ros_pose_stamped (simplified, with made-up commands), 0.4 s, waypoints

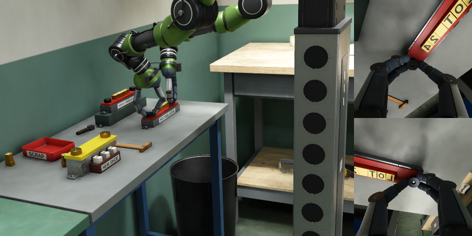R 450 -125 51, 0 -1 -100, 34 -94 1, 16, tips 0 -18 144, 12 16 146, -12 16 146. L 449 47 51, 1 0 -100, -86 -50 -1, 16, tips 0 18 144, 12 -14 146, -12 -17 146. Base. Camera -350 1433 519, 43 -85 -30, -90 -43 -6
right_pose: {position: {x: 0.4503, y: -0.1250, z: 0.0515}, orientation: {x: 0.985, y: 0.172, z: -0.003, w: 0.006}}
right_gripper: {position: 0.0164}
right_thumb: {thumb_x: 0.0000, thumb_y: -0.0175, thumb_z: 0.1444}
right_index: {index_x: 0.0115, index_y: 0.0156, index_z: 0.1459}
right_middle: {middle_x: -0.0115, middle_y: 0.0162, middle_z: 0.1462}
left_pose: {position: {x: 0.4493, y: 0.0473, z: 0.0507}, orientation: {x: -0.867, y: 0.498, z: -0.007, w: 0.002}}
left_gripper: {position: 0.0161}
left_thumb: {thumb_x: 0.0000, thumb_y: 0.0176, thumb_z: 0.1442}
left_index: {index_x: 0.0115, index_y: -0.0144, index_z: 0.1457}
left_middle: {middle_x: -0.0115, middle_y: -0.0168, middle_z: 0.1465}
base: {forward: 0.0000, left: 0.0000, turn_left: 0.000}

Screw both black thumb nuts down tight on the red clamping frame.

right_pose: {position: {x: 0.4518, y: -0.1255, z: 0.0515}, orientation: {x: 0.946, y: -0.324, z: -0.003, w: 0.003}}
right_gripper: {position: 0.0015}
right_thumb: {thumb_x: 0.0000, thumb_y: -0.0025, thumb_z: 0.1383}
right_index: {index_x: 0.0115, index_y: 0.0046, index_z: 0.1419}
right_middle: {middle_x: -0.0115, middle_y: 0.0054, middle_z: 0.1423}
left_pose: {position: {x: 0.4486, y: 0.0500, z: 0.0511}, orientation: {x: -0.548, y: 0.837, z: 0.000, w: 0.002}}
left_gripper: {position: 0.0007}
left_thumb: {thumb_x: 0.0000, thumb_y: 0.0057, thumb_z: 0.1402}
left_index: {index_x: 0.0115, index_y: -0.0064, index_z: 0.1427}
left_middle: {middle_x: -0.0115, middle_y: -0.0057, middle_z: 0.1424}
base: {forward: 0.0000, left: 0.0002, turn_left: 0.000}
